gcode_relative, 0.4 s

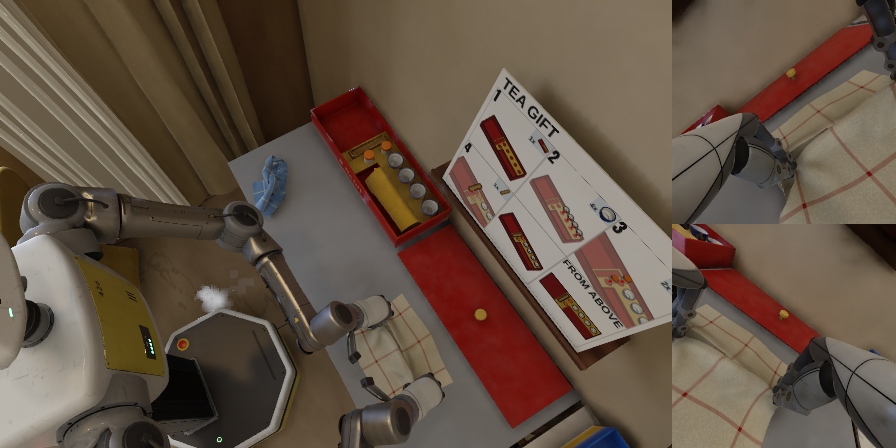R 579 -380 51, 0 0 -100, 100 1 0, 0, tips 17 43 135, 23 53 135, 6 54 135, -12 52 132. L 582 -185 16, 0 0 -100, -100 0 0, 0, tips 18 -48 134, 26 -54 136, 6 -48 134, -11 -51 132. Base. Camera 448 -347 1169, 14 37 -92, 88 -48 -6

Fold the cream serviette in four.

T2 G91 G1 X0.3 Y-0.2 Z5.2
